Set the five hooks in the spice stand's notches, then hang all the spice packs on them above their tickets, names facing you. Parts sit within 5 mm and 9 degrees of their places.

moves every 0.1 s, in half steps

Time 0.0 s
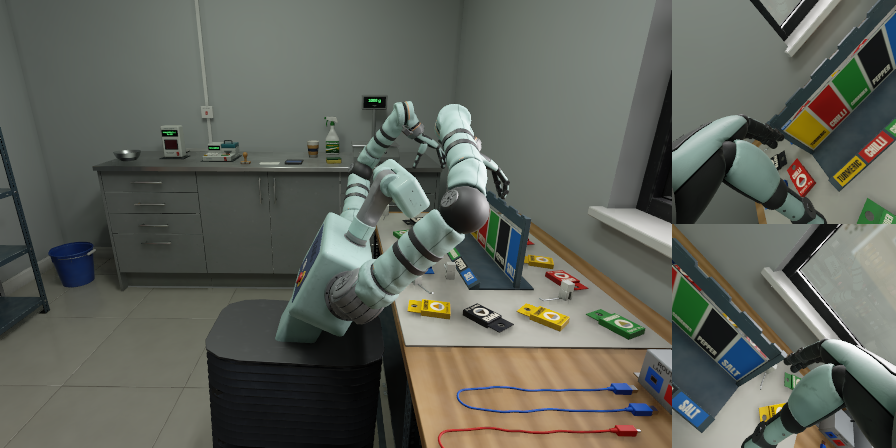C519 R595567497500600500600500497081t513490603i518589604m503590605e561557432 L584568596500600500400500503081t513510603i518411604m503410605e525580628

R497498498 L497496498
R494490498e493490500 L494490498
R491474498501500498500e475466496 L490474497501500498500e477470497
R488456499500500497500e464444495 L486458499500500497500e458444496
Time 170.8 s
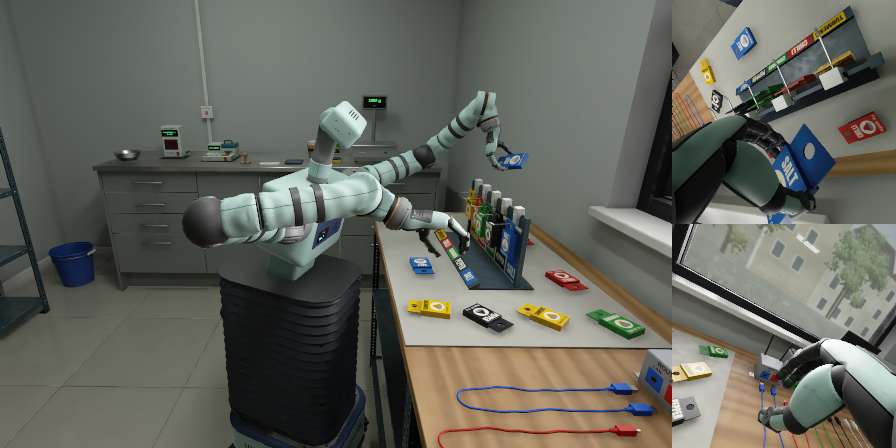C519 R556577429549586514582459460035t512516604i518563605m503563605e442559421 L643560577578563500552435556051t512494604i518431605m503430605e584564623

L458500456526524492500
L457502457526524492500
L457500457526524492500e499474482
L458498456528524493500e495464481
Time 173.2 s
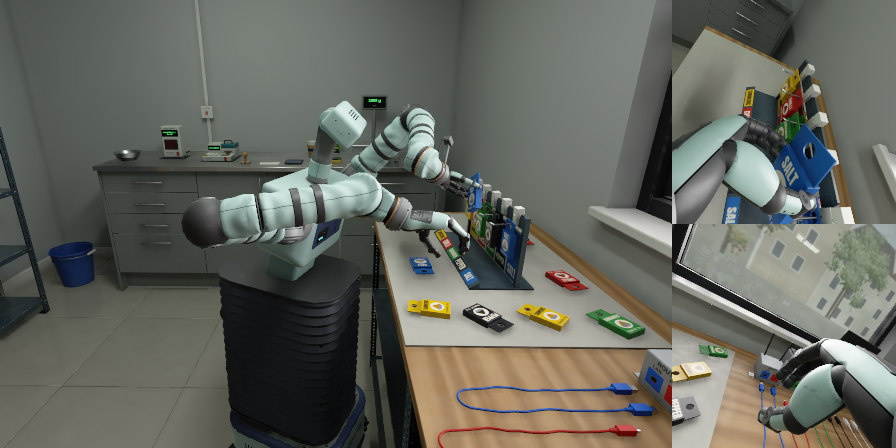C519 R556577429549586514582459460035t512516604i518563605m503563605e442559421 L596571518594532489506454412051t513494604i518430605m503430605e562525568

L497552478537504491500e477524422
L498558476536504492500e477532422
L498564473536504492500e484546419
L499568472533504493500e491560423
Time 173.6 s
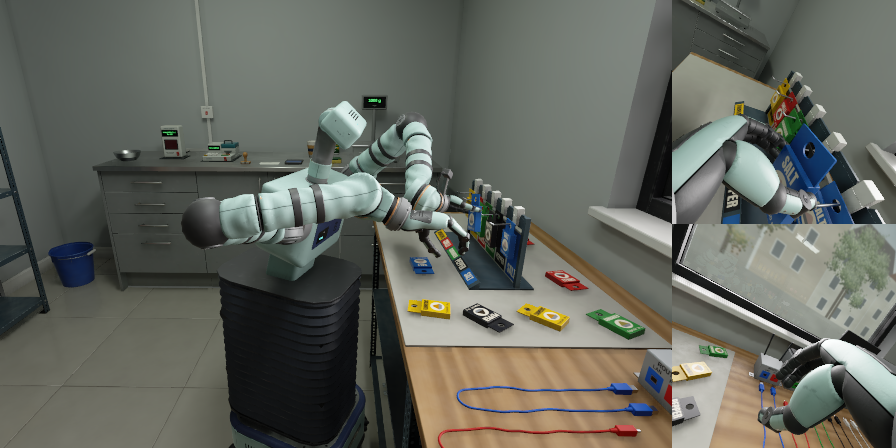C519 R556577429550586514582459460035t512516604i518563605m503563605e442559421 L596584512596527496501480402051t514494604i518430605m503430605e557532551

L503566472529504495500e501568436
L510556477524504495500e512570451
L515536487515502497500e518554473
L515518497507502498500e519536489
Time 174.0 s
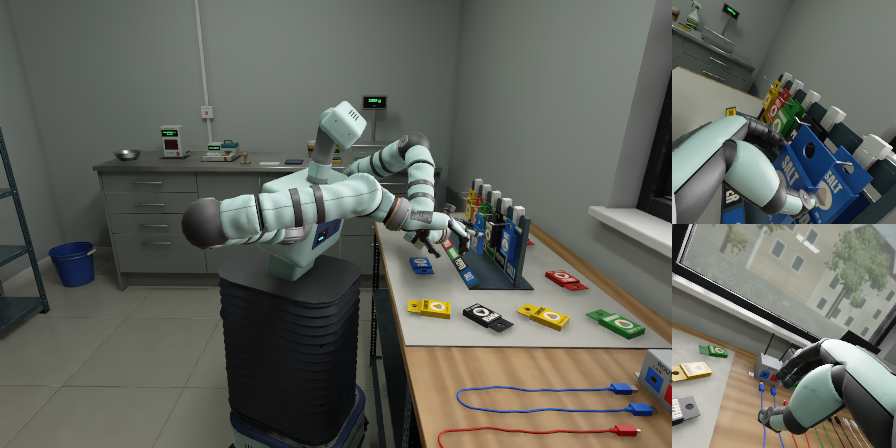C519 R556577429549586514582459460035t512516604i518563605m503563605e442559421 L598596506597524499499499400051t514494604i518430605m503430605e558544541

L506506502503502500500e511516499
L500498503t500487499m501505499e506508499
Le506508499
hold
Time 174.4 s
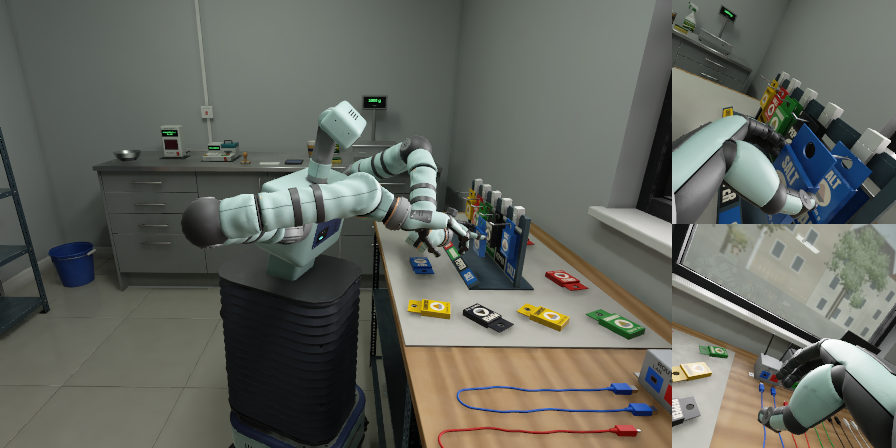C519 R556577429550586514582459460035t512516604i518563605m503563605e442559421 L599597506597524499498500400051t514494604i518430605m504430605e559546541

hold
hold
hold
L498496506
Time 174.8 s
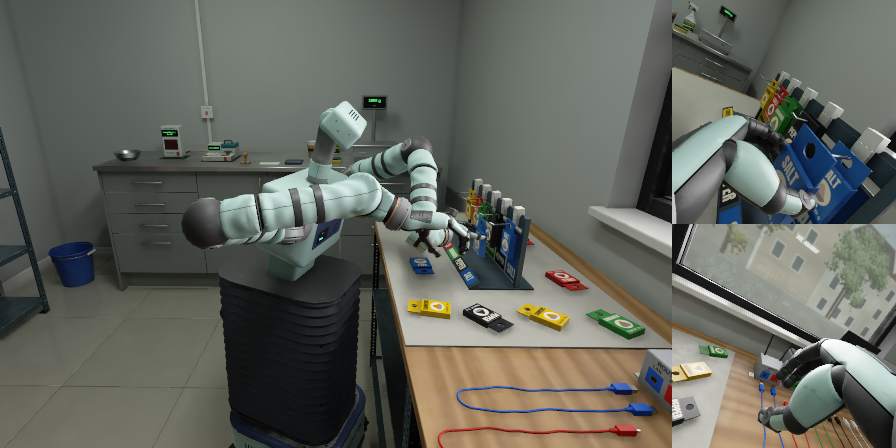C519 R556577429550586514582459460035t512516604i518563605m503563605e442560421 L599597506597524498498500400051t514494604i518430605m504430605e559546541

L500496507
hold
hold
L502498504
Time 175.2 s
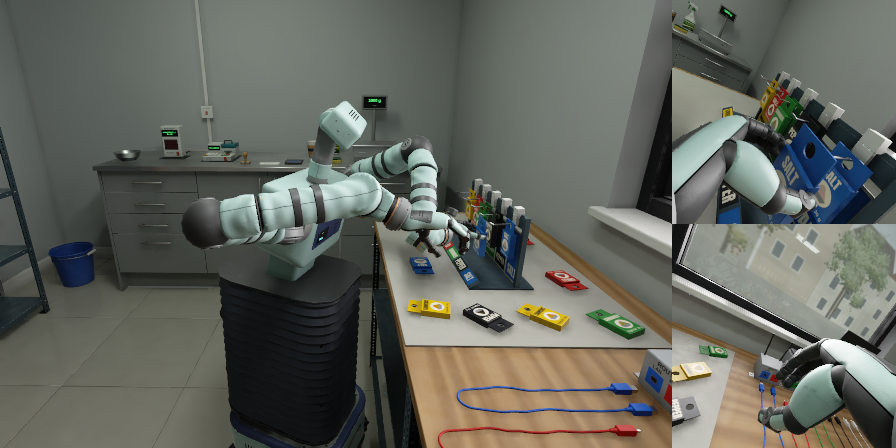C519 R556577429550586514582459460035t512516604i518563605m503563605e442560421 L600597507597524498498500400051t514494604i518431605m504430605e559546541

L506498505499498502500
L514498505e505502504
L519498505499500502500e506504502
L522498504499500502500e509508502
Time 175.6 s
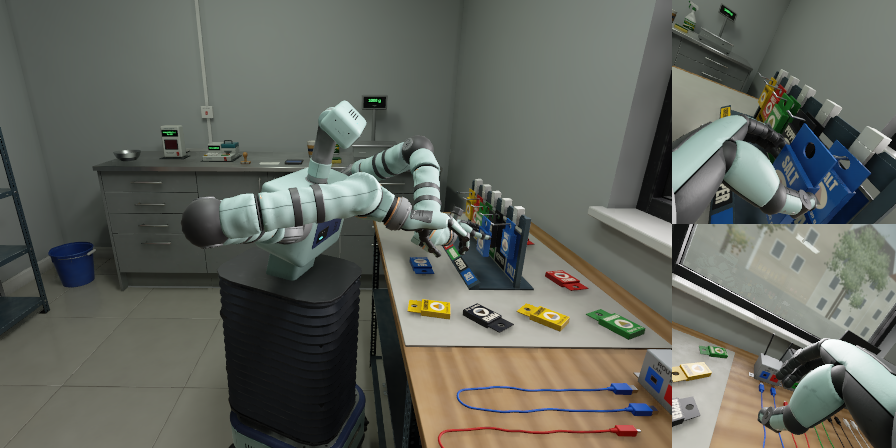C519 R556577429550586514582459460035t512516604i518563605m503563605e442559421 L603598507597525499499499400051t514494604i518431605m504430605e560546542

L528500503e514512505
L532500502e516516505
L532500502
L529500502
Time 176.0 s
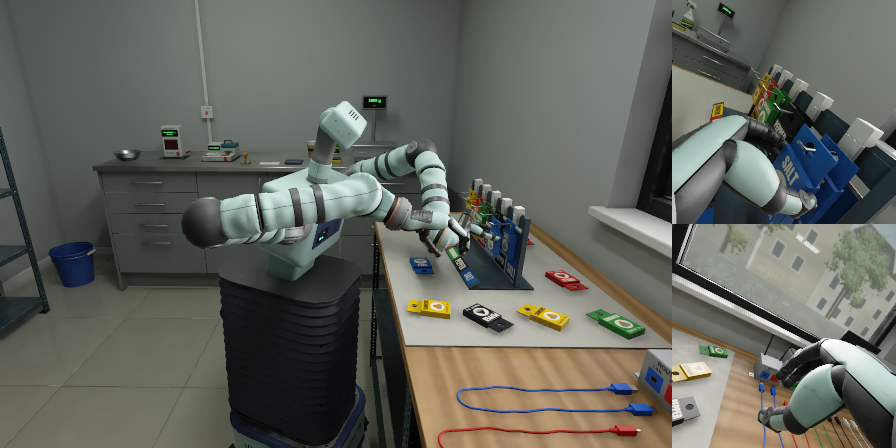C519 R556577429550586514582459460035t512516604i518563605m503563605e442559421 L610598507597526499499499400051t514494604i518431605m504430605e563548543

L526500502
L520498503
L512498504t499490500i499506500m500504500
L505502504t500497500i500502500m500501500
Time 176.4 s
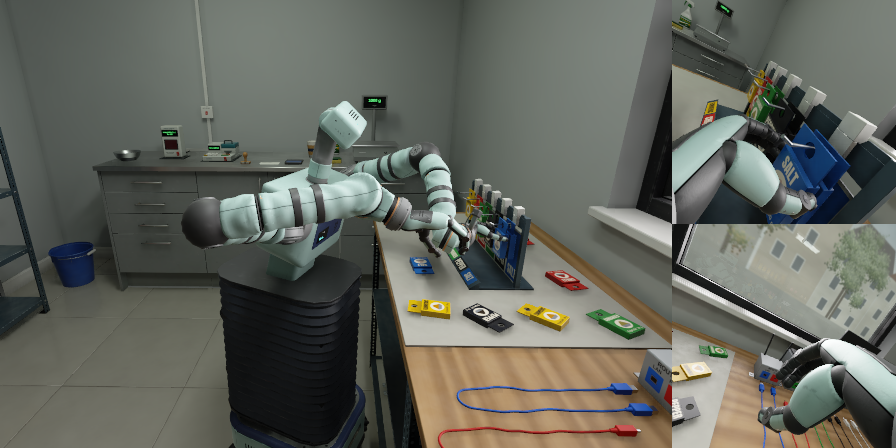C519 R556577429550586514582459460035t512516604i518563605m503563605e442559421 L614599507597526499499499400051t513494604i518430605m504430605e566551544

L500504503t500501500i500499500m500499500
Lt501501500i500499500m500499500
Lt500501500i500498500m500498500
Lt500502500i500498500m500497500
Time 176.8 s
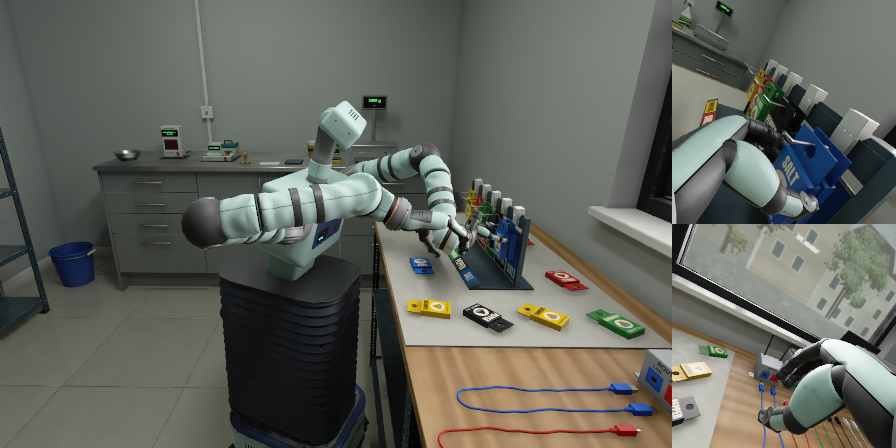C519 R556577429550586514582459460035t512516604i518563605m503563605e442559421 L614600507597526499499499400055t514496604i518428605m504428605e567551544

Lt500505500i500494500m500494500
Li500494500m500494500
Lt499503500
R498498506t500497500i500503500m500503500 L496496502
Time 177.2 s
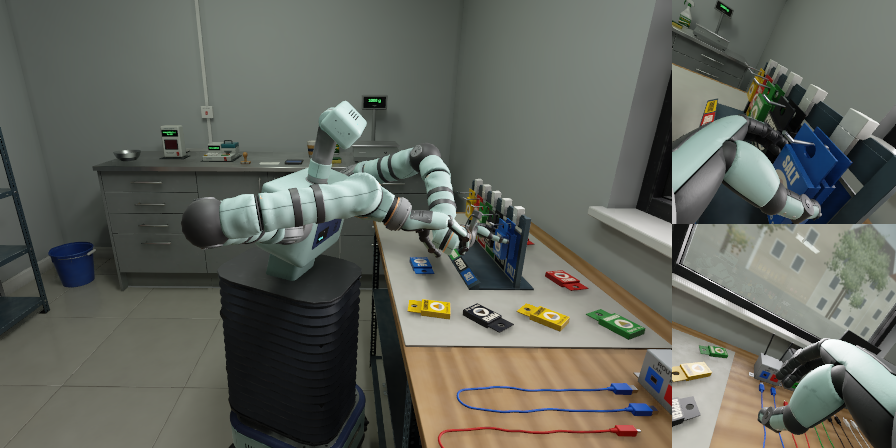C519 R556577429550586514582459460035t512516604i518563605m503563605e442559421 L614600507597526499499499400066t513500604i518422605m504422605e567552544

R501506516498498503500t500491500i500509500m500508500 L488496503t499500500
R504514531498494506500t500486500i500514500m500513500 L477496507
R509520554497490510500t500484500i500515500m500515500 L461496508
R512526577496488515500 L449494511
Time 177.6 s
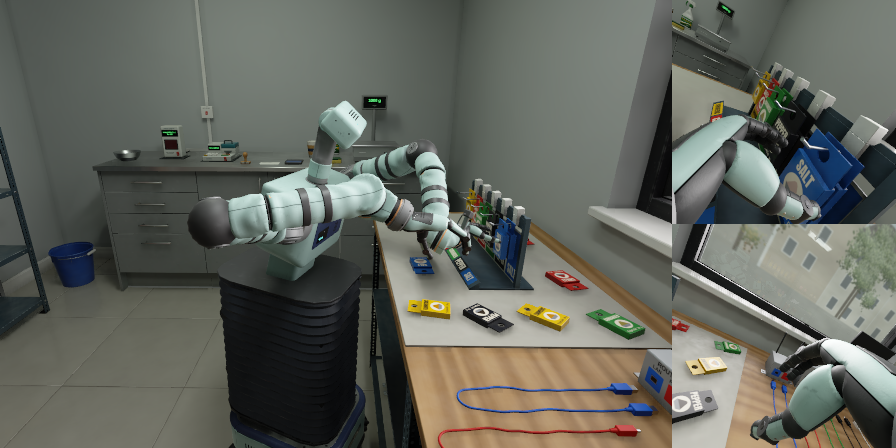C519 R557581438544589515586463465064t512501605i518578605m503578605e445559420 L608600508597525499499499400066t513500604i518422605m504422605e564549543

R513528588494486518500 L455486526498500499500
R514530594491484518500e568480494 L470476545497500498500
R517530596489484517500 L496468568496498495500
R519528597491484516500 L517458583496498492500
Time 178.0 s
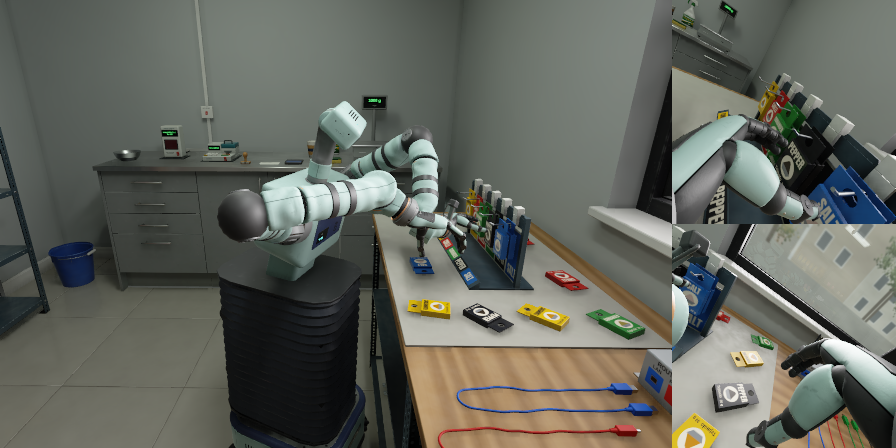C519 R560589458530595513594474478071t512497604i518581605m503581605e459555418 L604594518597522498499498400066t513500604i518422605m504422605e561539547

R519530597492484517500 L528454592494498491500
R517530596491484516500 L531452594494498491500e528462582
R514532597489484514500 L530452596496498492500e528468589
R511532597490484513500 L530452596496498492500
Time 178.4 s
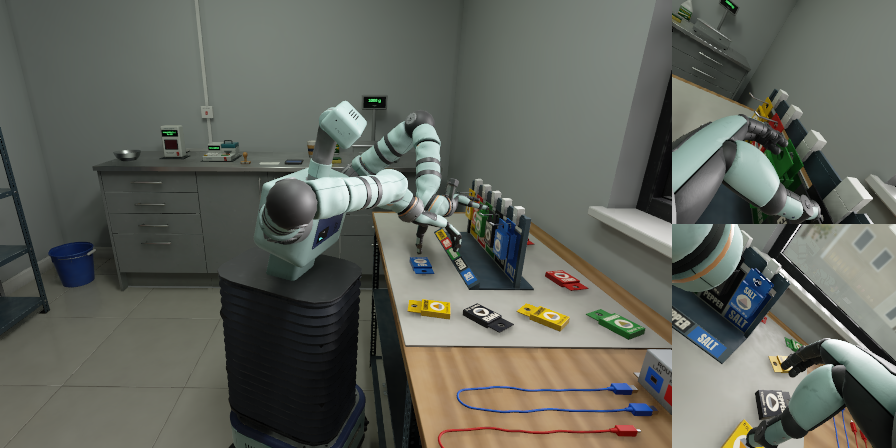C519 R564597478517598508598484491071t512497604i518581605m503581605e480551421 L610584538599516497498494400066t513500604i518422605m504422605e565530566

R508534594493486512500 L529454593494498491500
R505534595491488511500 L529454593496498489500
R503534595493490510500 L529454593497498490500
R503532595494492508500 L528452592496500492500e512502613
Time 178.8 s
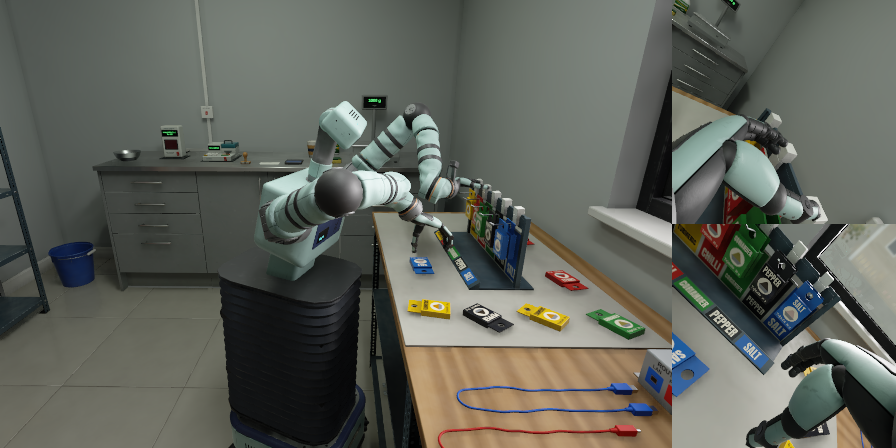C519 R565605499508600504600492500071t512497604i518581605m503581605e501548431 L617574558600509497498491400066t513500604i518422605m504422605e567525588

R505534595496494509500 L528452592494500491500e510514621
R505534595497496508500 L529454593496498489500e505526622
R507534593498498506500 L529454593496498489500
R509534590498502506500 L528454589497500490500e498562627
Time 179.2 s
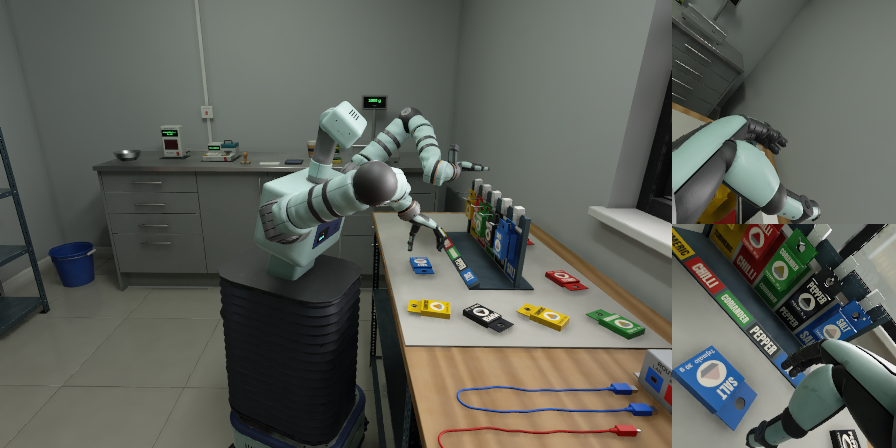C519 R566612517503600501600497503071t512497604i518581605m503581605e519548447 L623566576600504497498488401066t513500604i518422605m504422605e568530616

R508534579499504504500 L528452589497500490500e498582624
R504534564500504503500 L529452590496500489500e491594614
R501530538 L526450591496498489500e478584594
R499522517 L525450589496498489500
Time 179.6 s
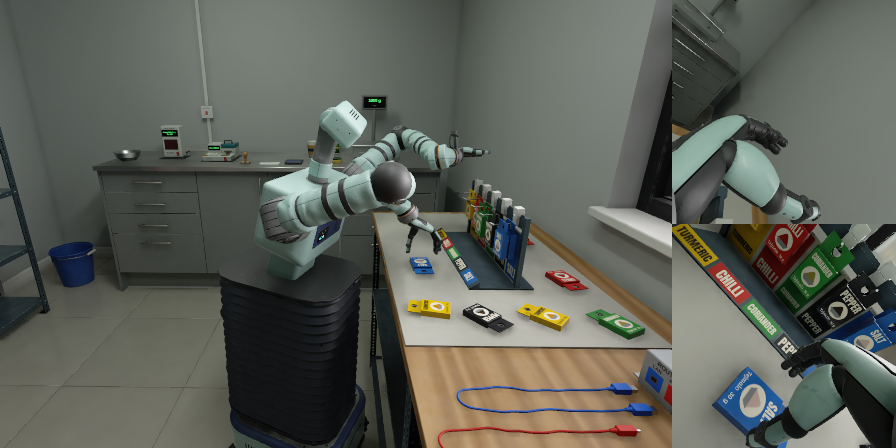C519 R568621531500600500600500500071t512497604i518581605m503581605e530551462 L631555599600497497497484401066t513500604i518422605m504422605e564548642

R498510503 L525452582497500488500
L523456575499500489500
L518466559
L511476539498500496500
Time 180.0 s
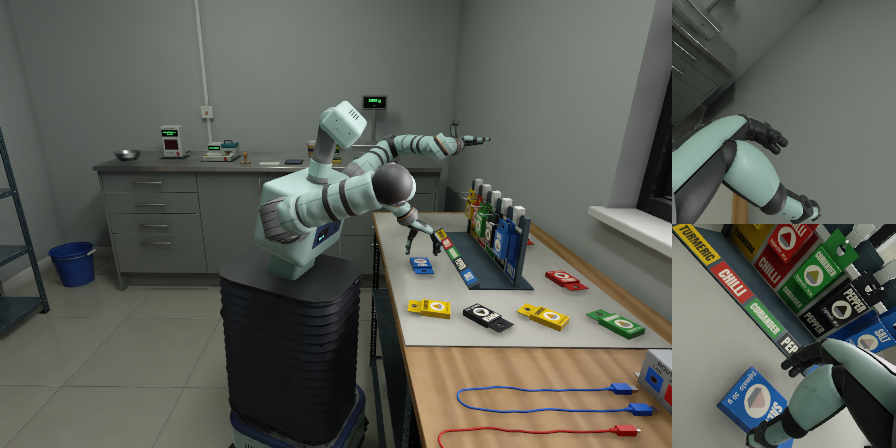C519 R568622532500600500600500500071t512497604i518581605m503581605e531552462 L636547614600491498496482402066t513500604i518422605m504422605e557558653

R498496499 L504486518
hold
hold
hold
hold
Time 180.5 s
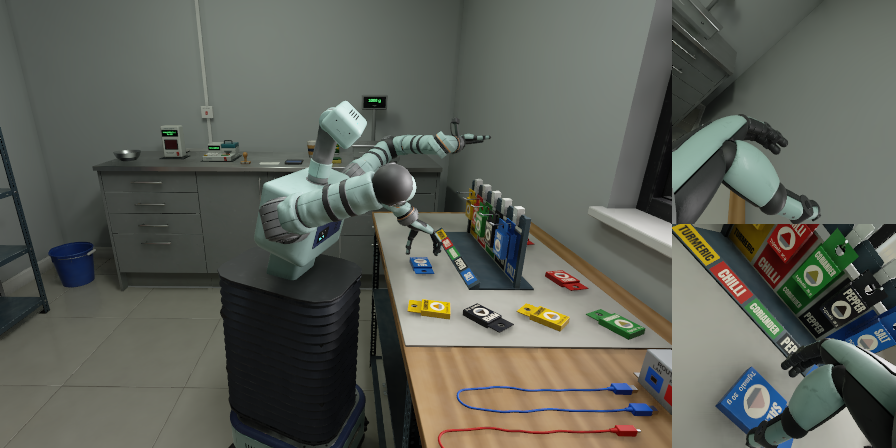C519 R568622532500600500600500500071t512497604i518581605m503581605e531552462 L636546615600490498496482402066t513500604i518422605m504422605e556559654

hold
L495496494
hold
hold
hold
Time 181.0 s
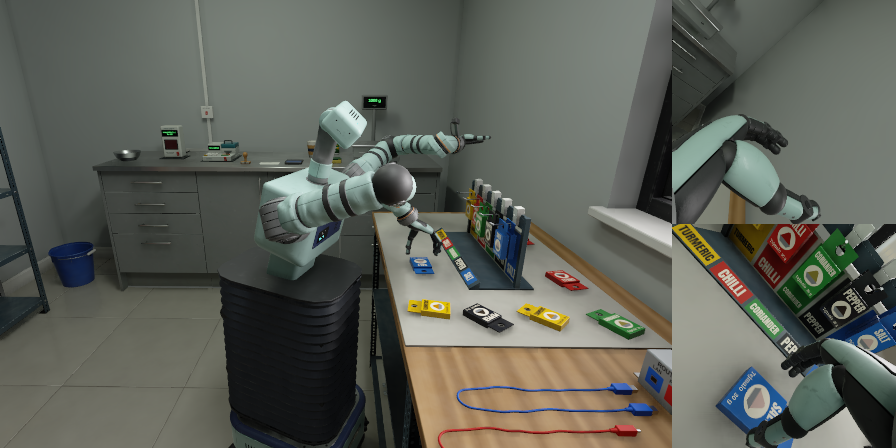C519 R568622532500600500600500500071t512497604i518581605m503581605e531552462 L636546615600490498496482402066t513500604i518422605m504422605e556559653

R497498500
R497504500
R497512498
R497520498
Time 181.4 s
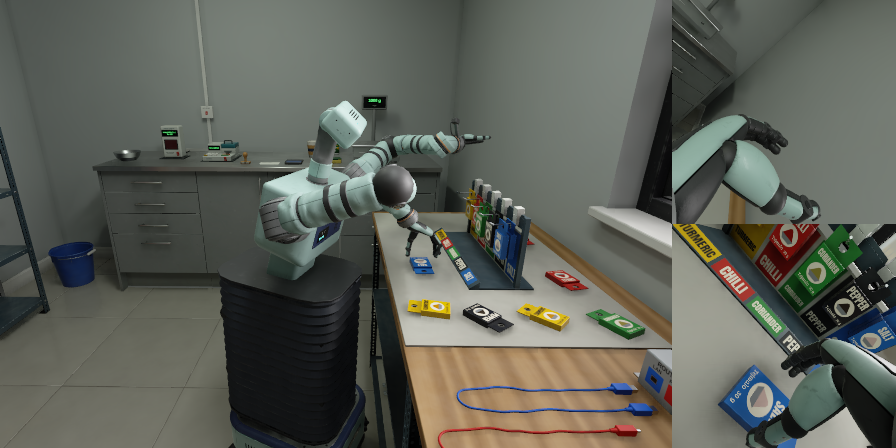C519 R568624532500600500600500500071t512497604i518581605m503581605e531553462 L636546615600490498496482402066t513500604i518422605m504422605e556559653

R496526499t501503500i500496500m500497500
R494528501499502502500t501506500i500494500m500495500
R496524499i500494500m500495500
R497514500498500499500t500505500i500494500m500495500
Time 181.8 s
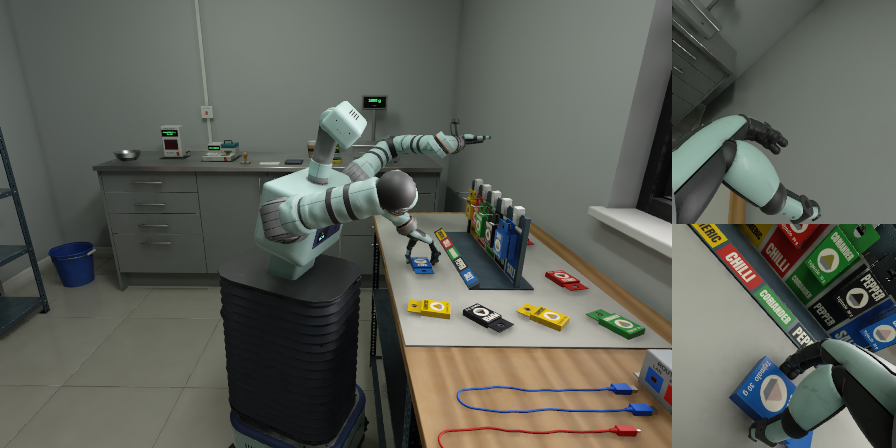C519 R568630532499600500600501499061t513502604i518575605m503576605e533556464 L636546615600490498496482402066t513500604i518422605m504422605e556559653

R497508500t500506500i500494500m500495500
Ri500494500m500495500 L496496499
Rt500505500i500494500m500495500
Rt499500500i500500501m500495500
Rt500502500i500499500m501500500
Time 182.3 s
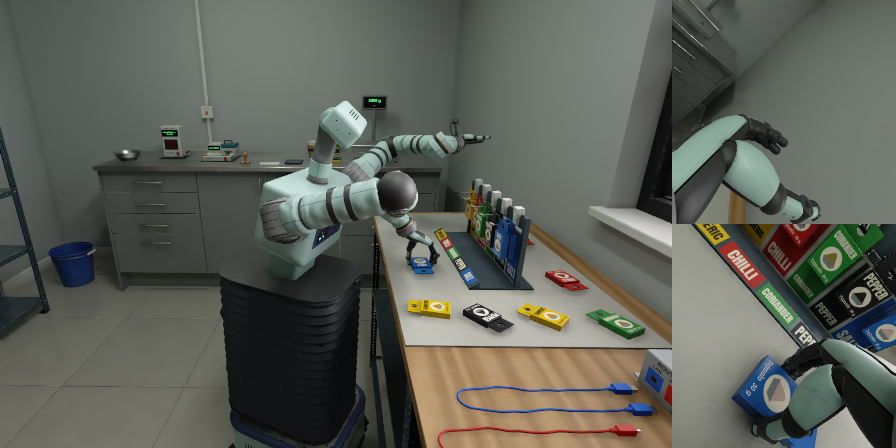C519 R567631532500600499600500499054t513505604i518571606m503571605e533557464 L636546615600490498496482402066t513500604i518422605m504422605e556559654

Rt500507500i500496500m500499500
Rt501513500i500493500m500498500
Rt501515499i500492499m500496499
hold
R498496499i500491499m500495499
R498488499
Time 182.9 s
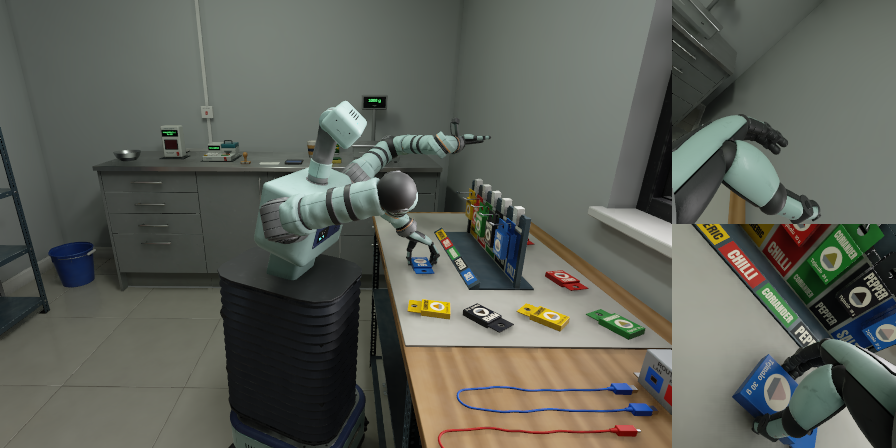C519 R567631532500600499600500499051t513507604i518570605m503571605e533557464 L636546615600490498496482402066t513500604i518422605m504422605e556559654

R498476499
R498468499503504502500
R500462497504508508500
R503466492505514514500
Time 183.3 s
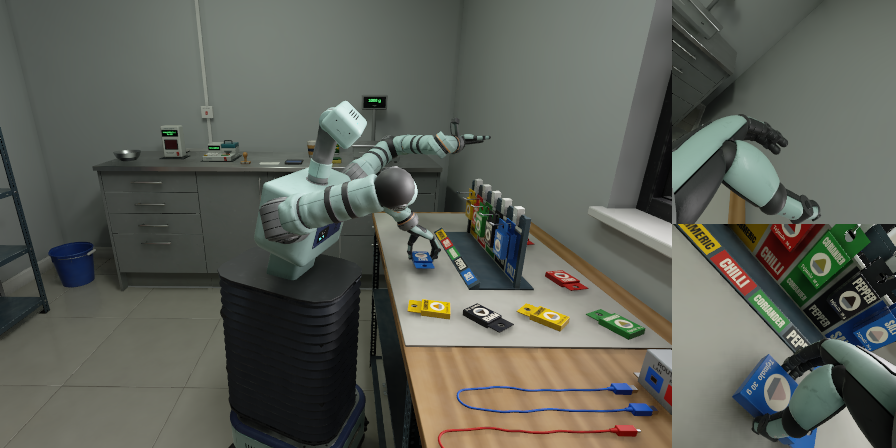C519 R568625532497600501600503496051t513507604i518570605m503571605e532554463 L636546615600490498496482402066t513500604i518422605m504422605e556559654

R506474492507520518500
R509482492507524520500
R510486490509526522500
R509488489510526523500
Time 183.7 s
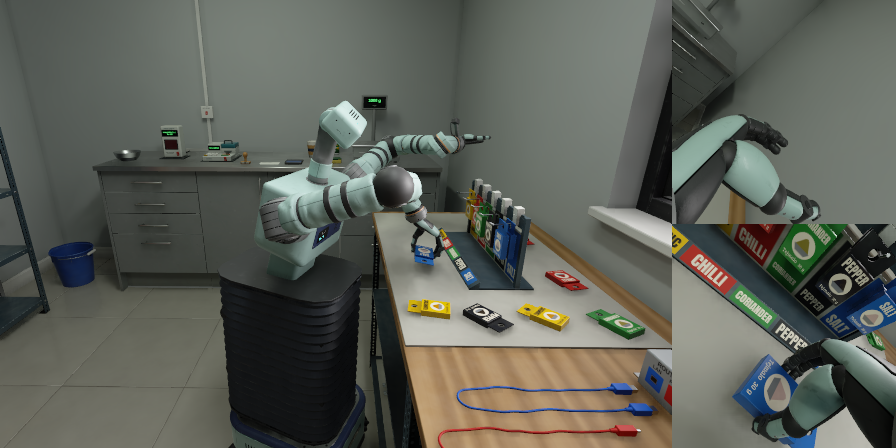C519 R570621530482598508596519480051t513507604i518570605m503571605e531554462 L636546615600490498496482402066t513500604i518422605m504422605e556559654

R509488489513526523500
R509490489513526523500
R509490489513526523500
R507490490514526521500
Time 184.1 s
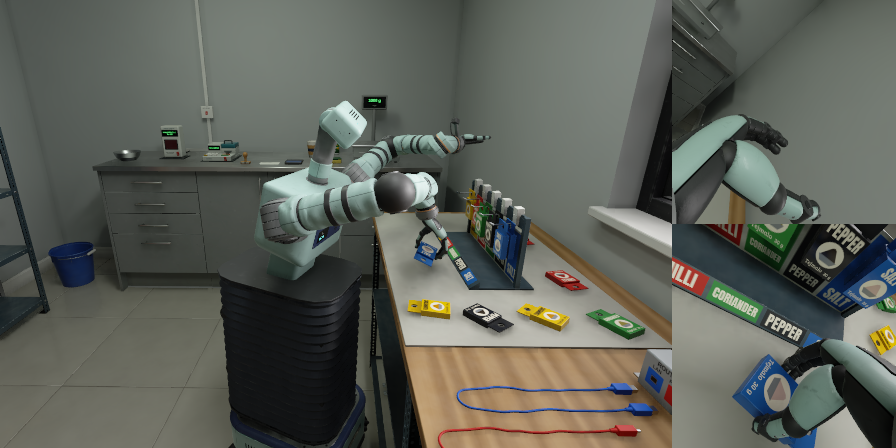C519 R572619528468592522585538464051t513507604i518570605m503571605e532557461 L636546615600490498496482402066t513500604i518422605m504422605e556559654

R506492489514526521500
R504494488514526521500
R503492490515526519500
R503492490517526521500
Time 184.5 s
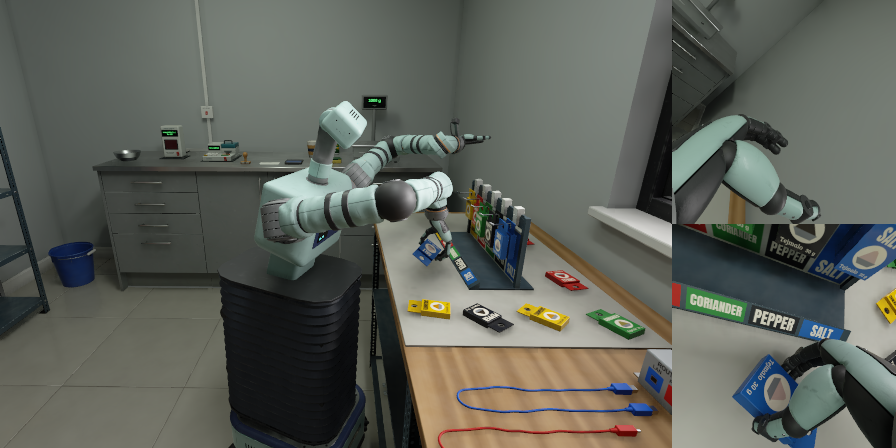C519 R573618527461584537572553455051t513507604i518570605m503571605e532560458 L636546615600490498496482402066t513500604i518422605m504422605e556559654

R503492490517524521500
R501494488518524519500
R499494489518526519500
R497494490520526520500
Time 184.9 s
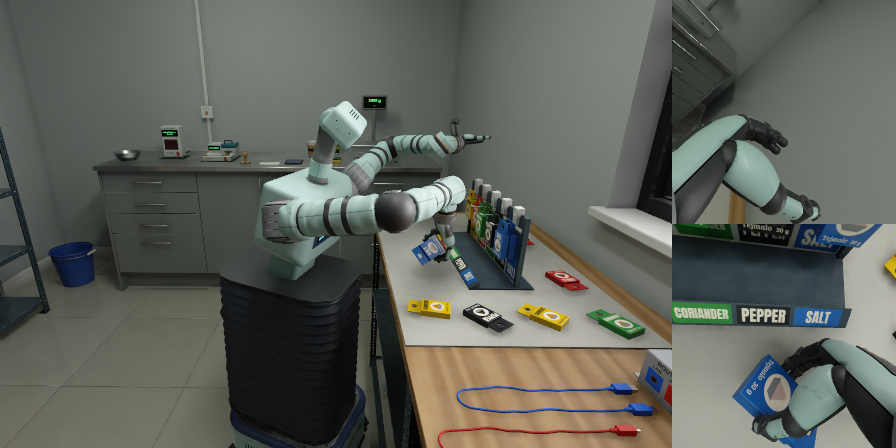C519 R574617525458570558551571451051t513507604i518570605m503571605e531565454 L636546615600490498496482402066t513500604i518422605m504422605e556559654

R496494489520524520500
R496492489518524519500
R494492488519524517500
R493494490521524519500
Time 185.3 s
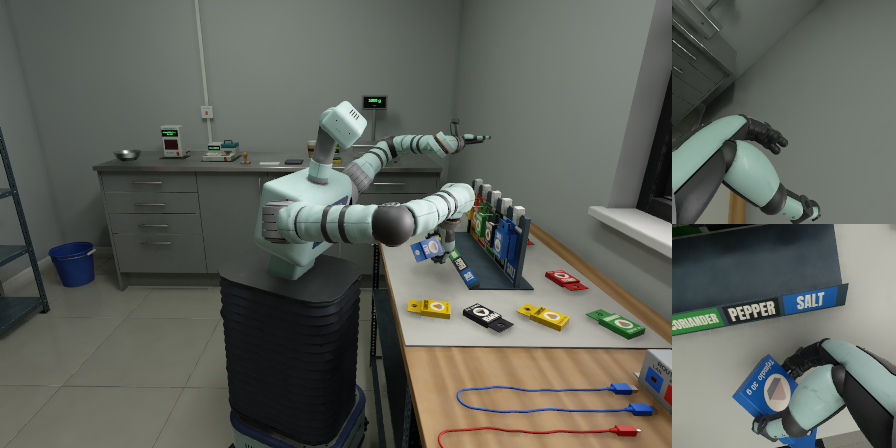C519 R574615524461554575530584455051t513507604i518570605m503571605e529571448 L636546615600490498496482402066t513500604i518422605m504422605e556559654

R493494490521524519500
R494494491521524519500
R497494490522524517500
R497494490522524517500
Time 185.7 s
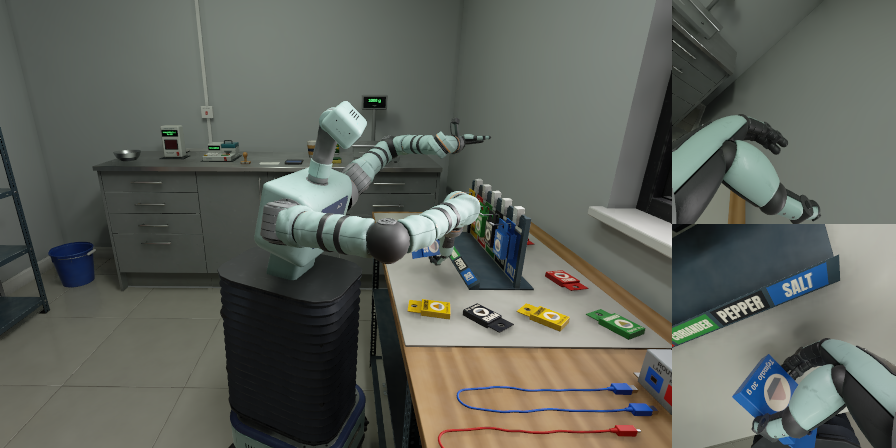C519 R573614522470536589510593466051t513507604i518570605m503571605e526578443 L636546615600490498496482402066t513500604i518422605m504422605e556559654

R497492490522524517500
R500492490522524517500
R504494491522524517500
R506494492524524518500
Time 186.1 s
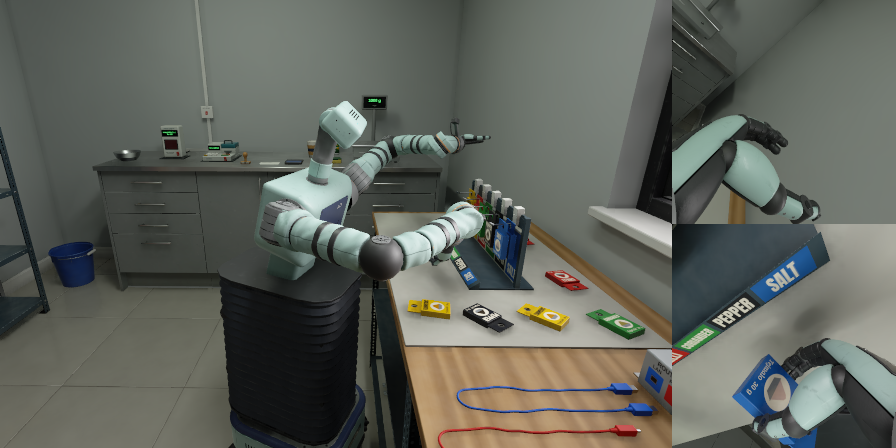C519 R575612520484517597492598482051t513507604i518570605m503571605e523586438 L636546615600490498496482402066t513500604i518422605m504422605e556559654

R507494490524522518500
R509494492522522517500
R510496493523524515500
R510494493525524517500
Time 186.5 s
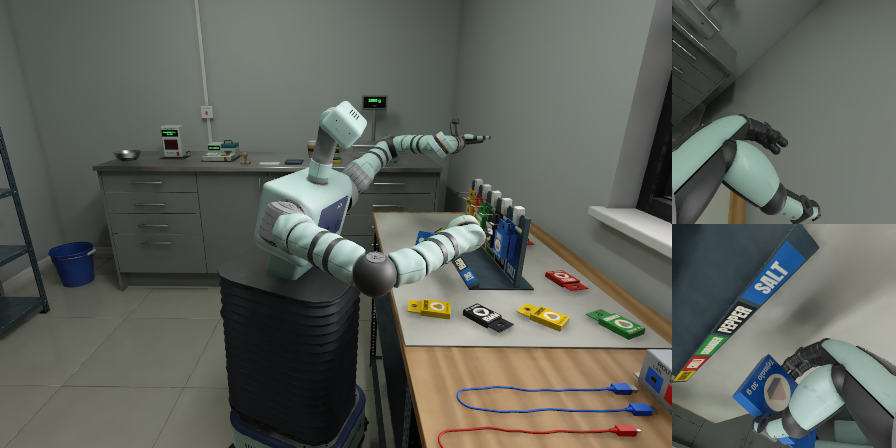C519 R578611519501499600477597502051t513507604i518570605m503571605e519594435 L636546615600490498496482402066t513500604i518422605m504422605e556559654

R512494491525522517500
R513496493524522518500
R513496493524522518500
R512494494522522517500
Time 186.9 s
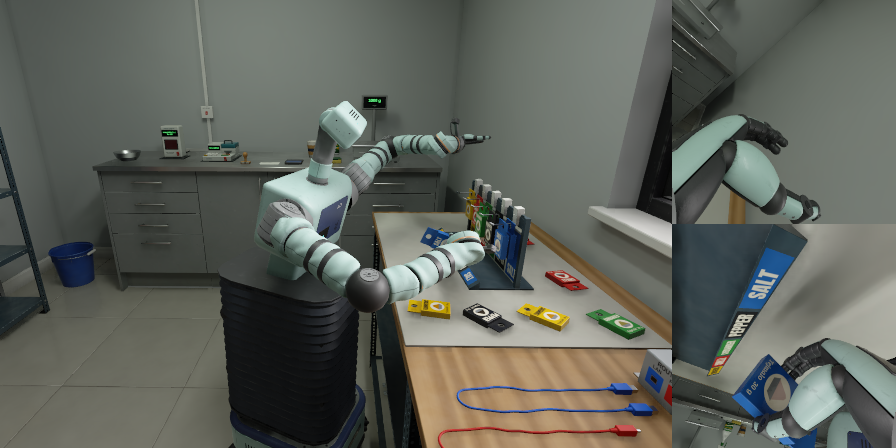C519 R582610517519482596466591524051t513507604i518570605m503571605e516602434 L636546615600490498496482402066t513500604i518422605m504422605e556559654

R509494494522522517500
R508494493524524518500
R508494493524524518500
R506494495524522518500
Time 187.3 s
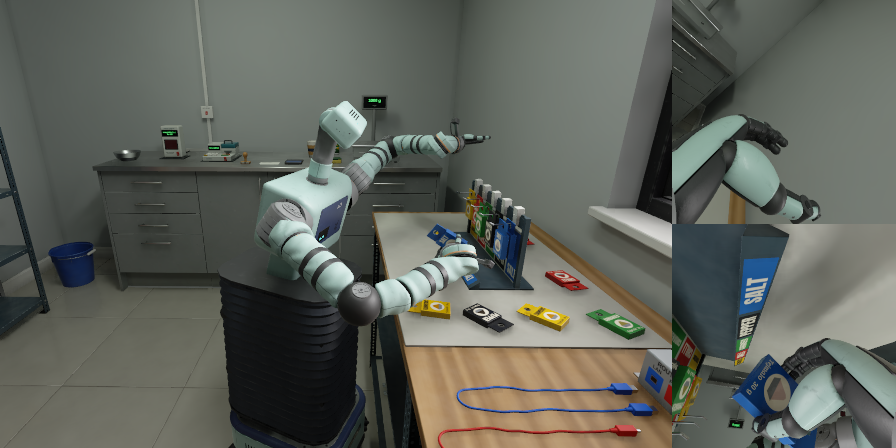C519 R585609516539470587460580545051t513507604i518570605m503571605e511610433 L636546615600490498496482402066t513500604i518422605m504422605e556559654

R506494495523522520500
R505492494521522519500
R502490494521522519500
R502490494523522520500
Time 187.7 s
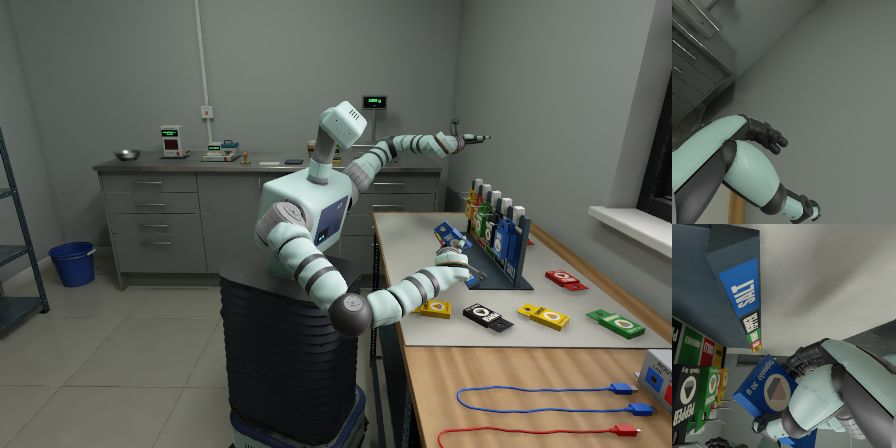C519 R588608514558464573459565564051t513507604i518570605m503571605e507616433 L636546615600490498496482402066t513500604i518422605m504422605e556559654

R504488495523524520500
R504488495520524520500
R502486494520522520500
R502486494520522520500
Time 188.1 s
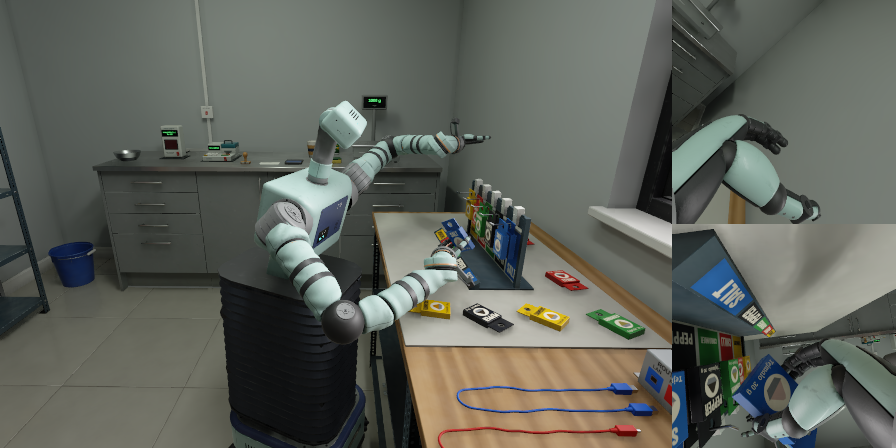C519 R589606512575464556463547580051t513507604i518570605m503571605e503619432 L636546615600490498496482402066t513500604i518422605m504422605e556559654

R504486495520522520500
R504486495520522520500
R504486495519524522500
R506488495519524522500
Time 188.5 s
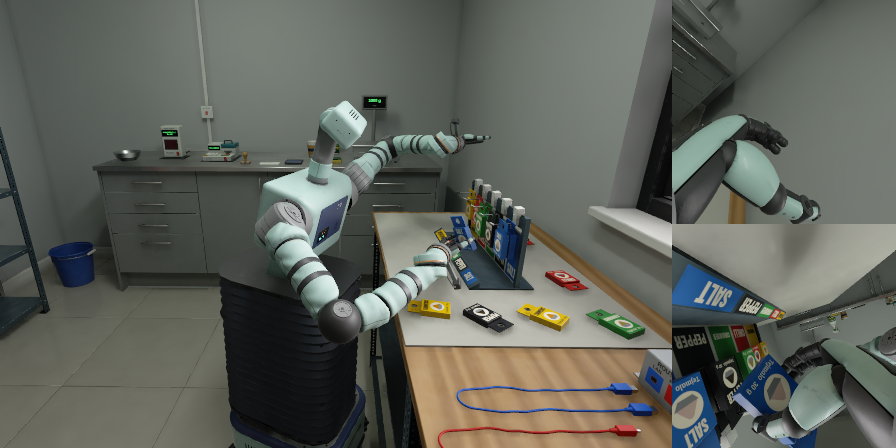C519 R591604511588471537472529591051t513507604i518570605m503571605e502616429 L636546615600490498496482402066t513500604i518422605m504422605e556559654

R506488495519522522500
R505490496517522523500
R506492495517524523500
R508494493516526522500
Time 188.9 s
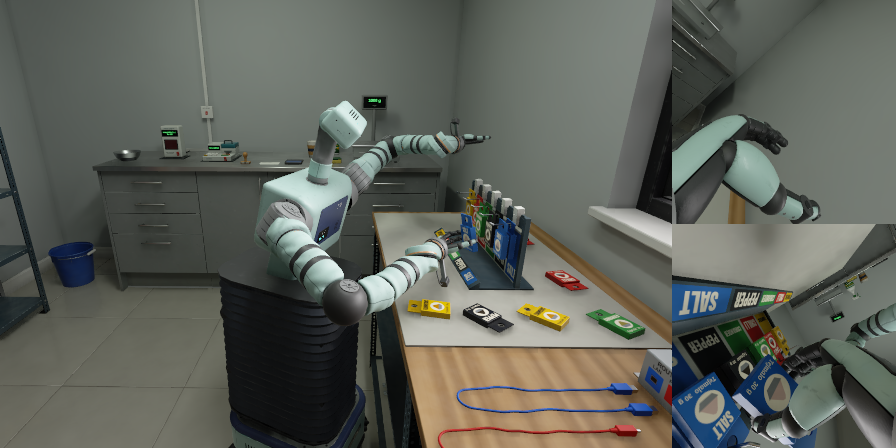C519 R594603509597484517485512598051t513507604i518570605m503571605e505602426 L636546615600490498496482402066t513500604i518422605m504422605e556559654

R509498492514524521500
R514500491513522520500
R519500492509518517500
R518500496506510509500
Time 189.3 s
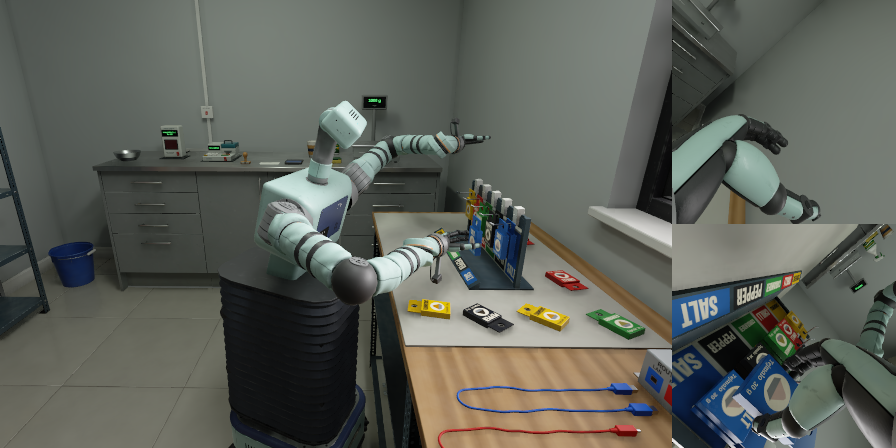C519 R598604507600498500500501600051t513507604i518570605m503571605e509591426 L636546615600490498496482402066t513500604i518422605m504422605e556559654

R516498499502504504500
R508498499
hold
hold
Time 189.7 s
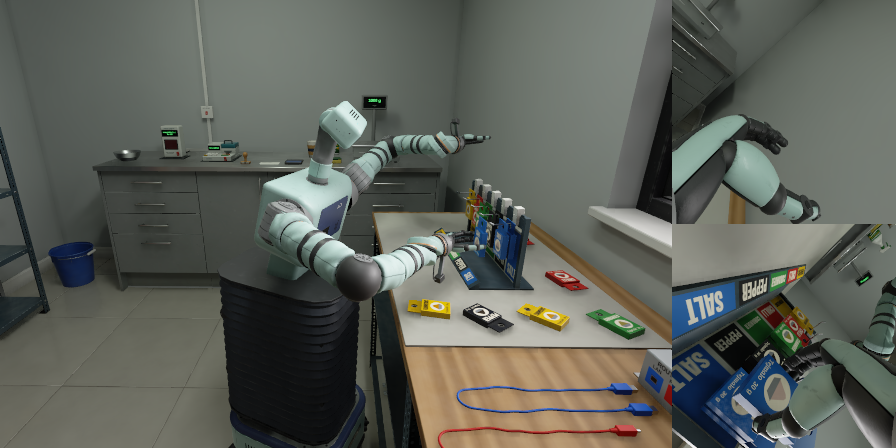C519 R600604507600500498502500600051t513507604i518570605m503571605e511591428 L636546615600490498496482402066t513500604i518422605m504422605e556559654

hold
hold
hold
R496494499
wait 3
